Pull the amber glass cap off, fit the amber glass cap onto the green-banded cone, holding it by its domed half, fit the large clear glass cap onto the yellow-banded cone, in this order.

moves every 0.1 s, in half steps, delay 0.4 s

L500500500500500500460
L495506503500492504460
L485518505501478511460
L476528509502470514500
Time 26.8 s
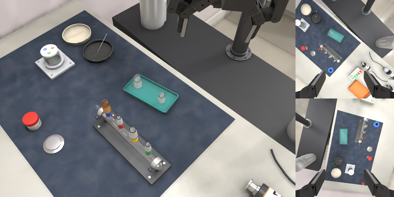C555 R470570391503599488444491418085e497504472 L520573327492599509599508492085e602504339

L467534511502468514461
L463536510501468517500
L463538510502468519500
L464538512505468520500
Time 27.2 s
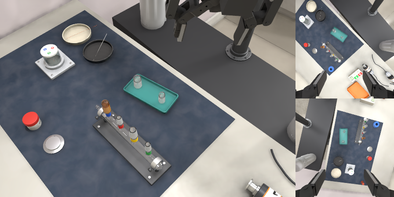C555 R470570391503599488444491418085e497504472 L518576328487599509599513503075e604504340

L462538513505468520500
L463538510505470520500
L461538511505470520500
L461538511507470521500
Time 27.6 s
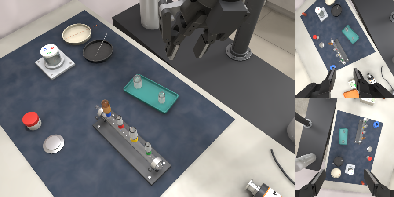C555 R470570391503599488444491418085e497504472 L510584331473596506593524527042e608504341

L462538513510472522500
L463536510510472522500
L463538510510474522500
L461538511513474523500
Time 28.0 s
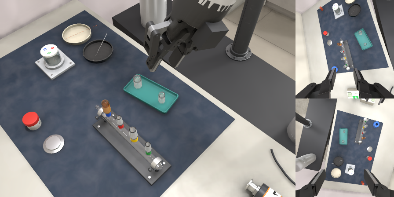C555 R470570391503599488444491418085e497504472 L500594333458591501578535552042e610504342

L460538509514474522500
L461538511518476520500
L462538509520478519500
L463538510522478519500
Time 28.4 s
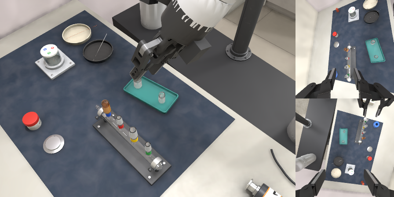C555 R470570391503599488444491418085e497504472 L492602335446584499562540568042e608504342

L464538512522480519500
L467536509523482516500
L472532506521486512500
L475528503522488510500
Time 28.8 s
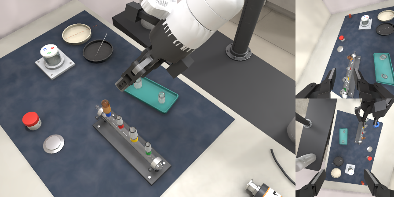C555 R470570391503599488444491418085e497504472 L484610337435576499542537583042e601504339

L477530506527488510500
L480526505528488509500
L485522505527490505500
L488514503523492503500
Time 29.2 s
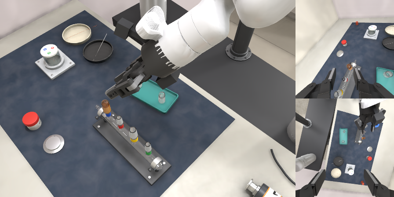C555 R470570391503599488444491418085e497504473 L476618339427568503526524594042e587505330

L494510501518496501500
L496506502512498501500
hold
hold
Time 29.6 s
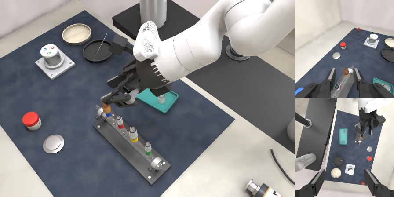C555 R470570391503599487444491418085e497504473 L473623340424564509518507598042e580508320

hold
L487528501
L473556504
L473558504
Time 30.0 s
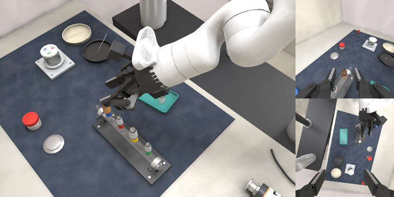C555 R470570391503599488444491418085e497504473 L472624340423563512516500599042e577511313

L482542504
L488528503
L492516502
L496506502
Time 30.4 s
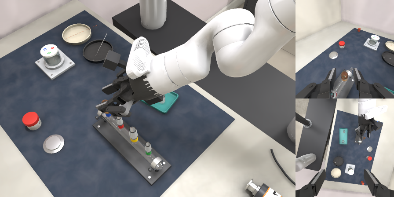C555 R470570391503599488444491418085e497504472 L468631340423563513516500599042e569514310

hold
hold
L500500500500500500460
L500500500500500500460
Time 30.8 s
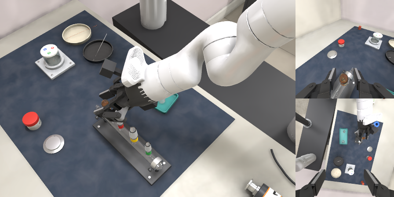C555 R470570391503599488444491418085e497504472 L466637341423563513516500599042e560518308

L500500500500500500460
hold
hold
L500500500500500500469
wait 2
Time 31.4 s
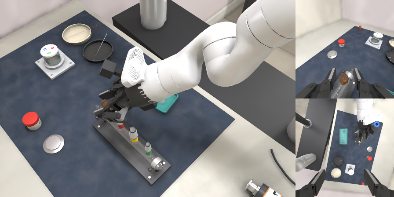C555 R470570391503599488444491418085e497504472 L466637341423563513516500599041e560518308

hold
hold
L501494502
L501488502
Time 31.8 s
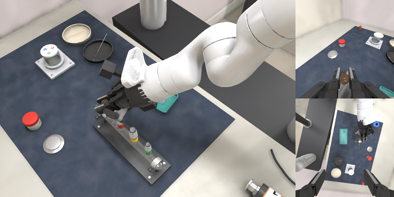C555 R470570391503599488444491418085e497504472 L466637341423563512516500599017e560518308

L501480502
L501476502
L501472502
L501474502
L499480503
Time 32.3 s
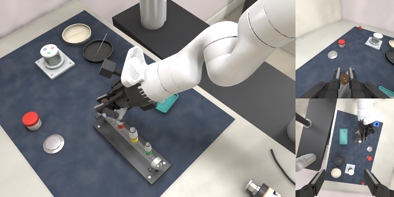C555 R470570391503599488444491418085e497504472 L466636341423563513516500599017e561518308

L498486496
hold
L500498500
hold
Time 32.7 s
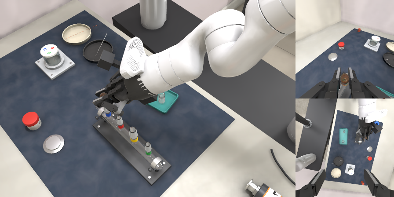C555 R470570391503599488444491418085e497504472 L466630341423563513516500599017e567514312

hold
L513496485
L528492470
L540492457
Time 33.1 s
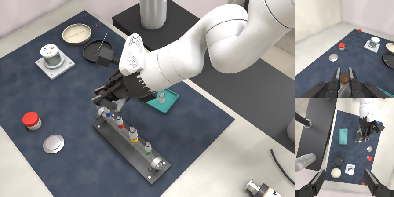C555 R470570391503599488444491418085e497504472 L466628341423563513516500599017e568514312

L545496455500500500500
L547500450e554504451
L547502450e556508446
L546504451503498501500e556512450
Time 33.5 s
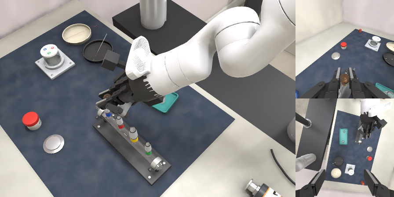C555 R470570391503599488444491417085e497504472 L470627336423563512516500599017e572513310

L545504453e554512455
L540506457500500500500e550514460
L532508463500500500500
L523508474
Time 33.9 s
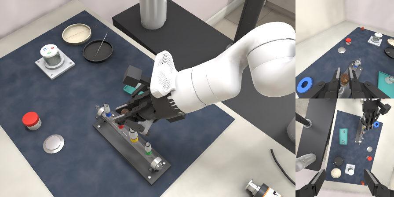C555 R470570391503599487444491418085e497504473 L481627326423563512515501599017e585513301

L518508481
L510506489
L504506494
L501504497
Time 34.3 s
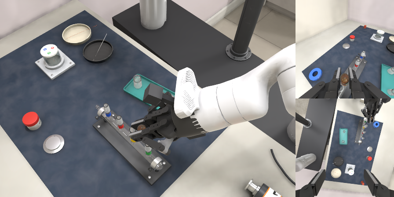C555 R470570391503599488444491418085e497504473 L489628317423563511515500599017e596515293

hold
hold
hold
L500506500
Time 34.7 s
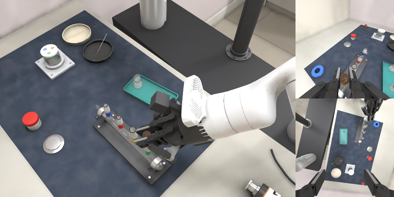C555 R470570391503599488444491418085e497504472 L491629315423562511515500599017e598517289

L499512498
L502514499
L500514500
L500516500
L500518500
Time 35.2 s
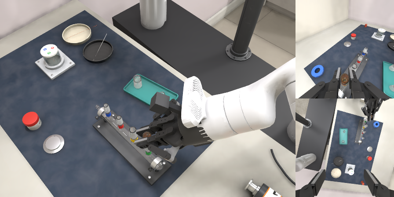C555 R470570391503599488444491418085e497504472 L491630315423562511515500599017e598517289

L500518500
L500516500
L500514500
L500512500
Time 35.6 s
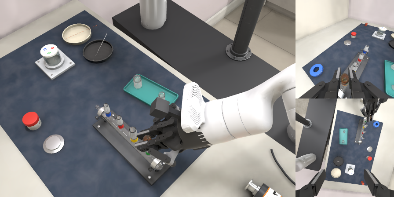C555 R470570391503599488444491418085e497504472 L491634315423562511515500599017e594519287

L500510500
L500512500
hold
L500512500
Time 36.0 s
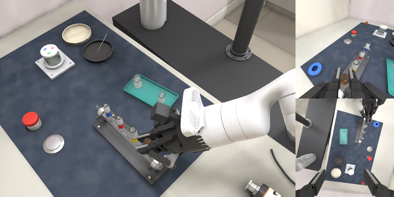C555 R470570391503599488444491418085e497504472 L491637315422562511515500599017e590521285

hold
hold
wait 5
L500502500
hold
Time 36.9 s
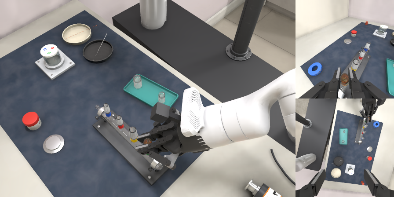C555 R470570391503599488444491418085e497504472 L491637315423562511515500599017e590521285

hold
L500502500499498498525
hold
L500502500500500500500
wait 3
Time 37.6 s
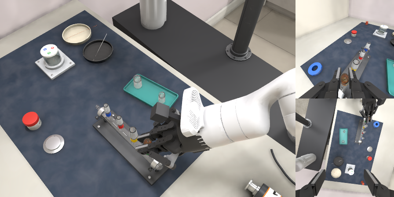C555 R470570391503599488444491418085e497504472 L491637315423563511514500599017e590520285

hold
hold
hold
hold
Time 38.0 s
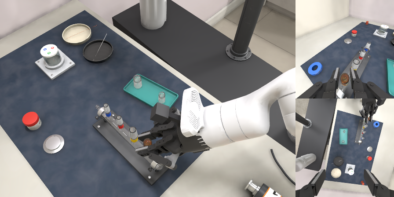C555 R470570391503599488444491418085e497504472 L491637315423563511514500599032e589521285

L508476503500502500500
L514452507499506498500
L516444515499510498500
L512448525500512500500
L511454539500514500500
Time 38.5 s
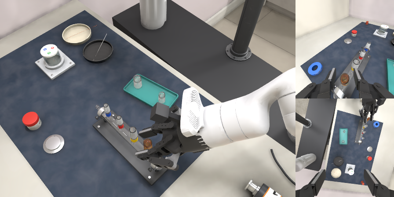C555 R470570391503599488444491417085e497504472 L491637315423563511514500599042e589521285

L509462553499516498500
L502478572501518497500
L496494588501522497500
L492510594499522498500
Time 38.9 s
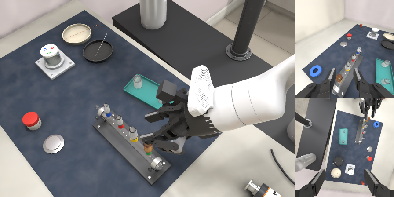C555 R470570391503599488444491418085e497504472 L495625319424563516521501598042e605517290

L492522587500520500500
L490530579500518500500
L490534569499516498500
L488534565499516498500
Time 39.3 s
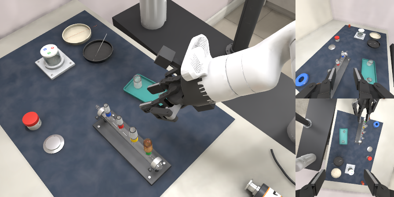C555 R470570391503599488444491418085e497504472 L495621336429565526535501594042e606516292

L489538562499516498500
L489540562499516498500
L487540559499516498500
L487542552498516496500
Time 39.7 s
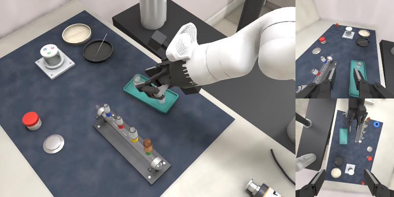C555 R470570391502599488444491418085e497504472 L492628353434566535548501588042e589515296

L488540545498518496500
L491532533499516498500
L494526520499514498500
L495518513499512498500
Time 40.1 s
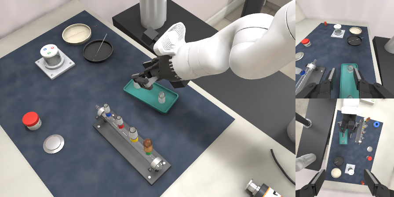C555 R470570391502599488444491418085e497504472 L489638368441567544560500580042e566520298

L495510504
L498504501500502500500
hold
hold
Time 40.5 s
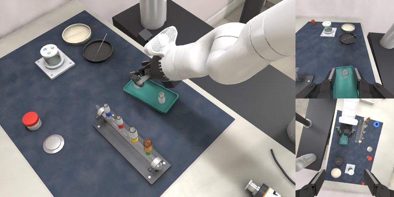C555 R470570391503599488444491418085e497504472 L487644373446568550568500573042e557525296

hold
L493526508
L486552513
L487552515
L490538511
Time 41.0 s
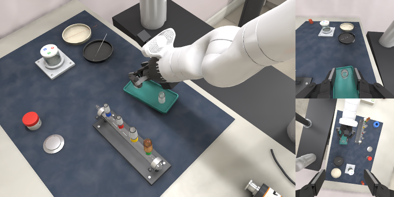C555 R470570391503599488444491418085e497504472 L487645373447568551569500572042e555527294

L493526508
L496514502
L498506501
L501502502
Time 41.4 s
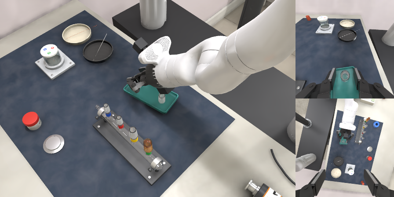C555 R470570391503599488444491417085e497504472 L484653375447568551569500572042e546532296

hold
L501500502500500500460
L500500500500500500460
L500500500500500500460
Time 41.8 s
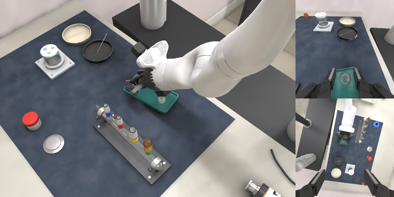C555 R470570391503599488444491418085e497504472 L483657377447568551569500572042e541535298

hold
L500500500
L500500500500500500468
hold
hold
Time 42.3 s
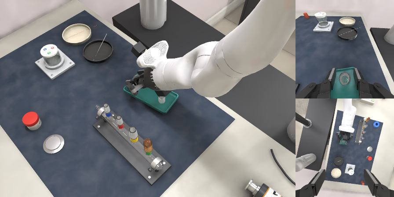C555 R470570391503599488444491418085e497504472 L483657377447568551569500572042e541535298

hold
hold
hold
hold
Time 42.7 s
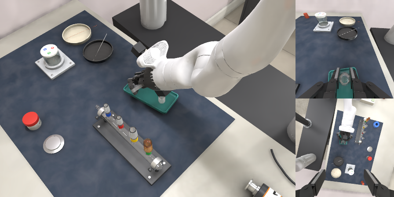C555 R470570391503599488444491418085e497504472 L483657377447568551569500572022e541535298

L500472496500498500500
L500442487500496500500
L500422467500494500500
L498418448500494500500
L499424430500494500500
L498434419502494499500
L499446410502496499500
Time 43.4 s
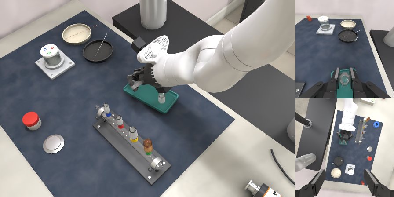C555 R470570391503599488444491417085e497504472 L483650375446568550568500573022e548530298

L495456403501496502500
L496466396503494501500
L495474394502494499500
L497484402500494500500
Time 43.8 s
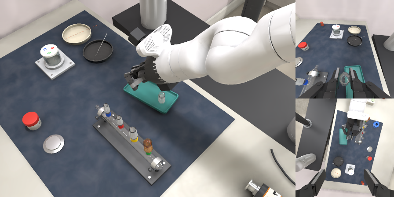C555 R470570391503599487444491418085e497504473 L484634361444569546564500577022e571524287

L497496418500494500500
L498506439500494500500
L499510459500494500500
L499512478
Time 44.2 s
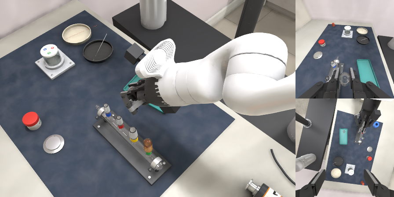C555 R470570391503599487444491418085e497504473 L483625336441568543560500580022e593534268

L499510489500498500500
L498506496500498500500
hold
hold
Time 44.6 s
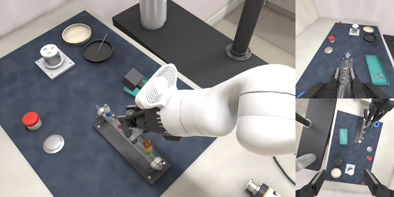C555 R470570391503599488444491418085e497504473 L483626325440568541557500582022e597538264

hold
L500504500
L502508499
L503512501
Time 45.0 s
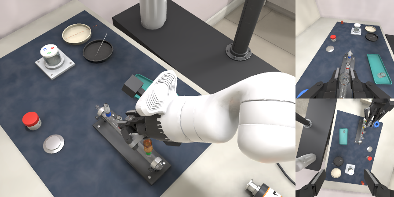C555 R470570391503599488444491418085e497504472 L483627324439568541556500583022e597538263

L501514502
L498514501
L499516498
L502516499
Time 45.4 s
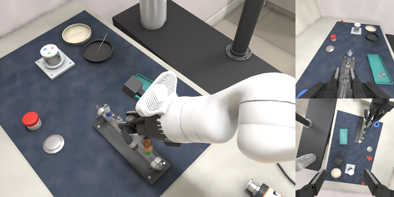C555 R470570391503599488444491418085e497504472 L483628324439568541556500583022e596539263

L500512500
L500510500
L500510500
L500508500
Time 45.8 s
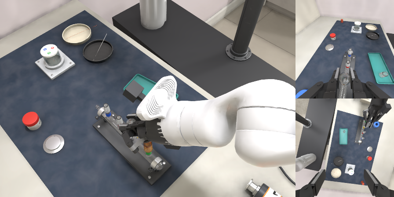C555 R470570391503599488444491418085e497504472 L483632324439568541556500583022e594540262

L500508500
L500508500
L500508500
L500508500
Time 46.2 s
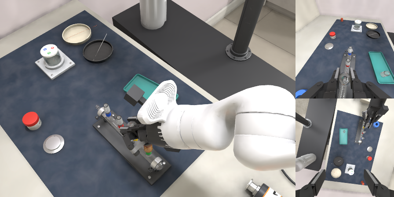C555 R470570391503599488444491418085e497504472 L483634324439568541556500583022e593540262

L500512500
L500514500
hold
hold
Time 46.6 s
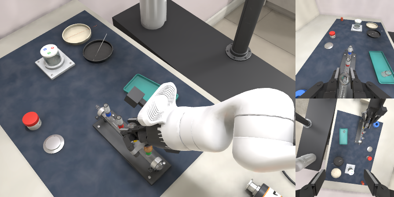C555 R470570391503599488444491418085e497504472 L483635324439568541556500583022e592540262

hold
hold
hold
L500500500
L500502500
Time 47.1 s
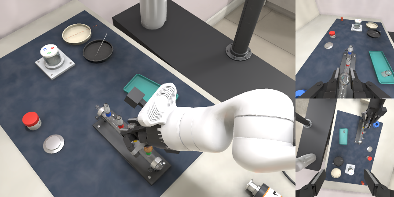C555 R470570391503599488444491418085e497504472 L483635324439568541556500583022e592541262

hold
hold
L500500500
L500498500500500500515
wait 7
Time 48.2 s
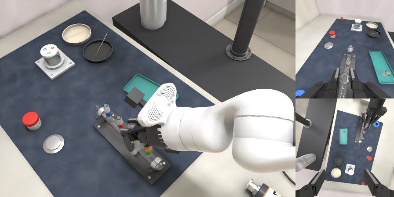C555 R470570391503599488444491418085e497504472 L483635324439568541556500583022e592540262

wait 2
L517480488
L534456478
L547436468
L552426465500500500518
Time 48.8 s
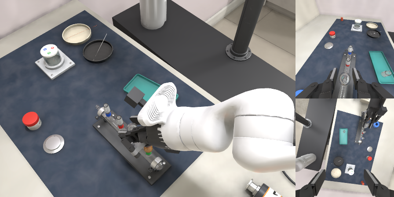C555 R470570391503599488444491418085e497504472 L483635324439568541556500583037e593540262

L547434468
L534452478502502499500
L517476488
L505492496
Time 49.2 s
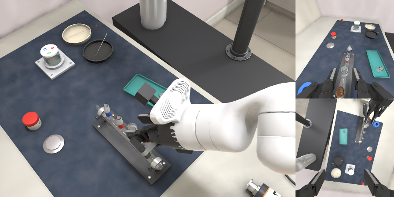C555 R470570391503599488444491418085e497504472 L491624319439568540555501583037e612540262

hold
hold
hold
L500500500
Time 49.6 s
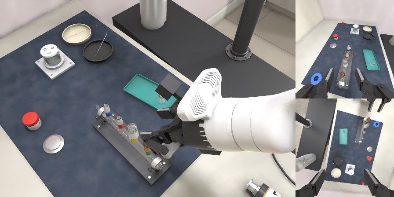C555 R470570391503599488444491418085e497504472 L498616314439568540555501583056e620540263

hold
hold
hold
hold
